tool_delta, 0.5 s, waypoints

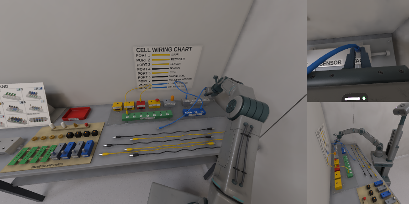R 455 481 735, -5 79 61, 100 0 9, 11. Base. Head 14 37. Camera 579, 0 61 80, 100 0 0

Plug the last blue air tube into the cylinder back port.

R492501511500500500489 B500500500 E500500
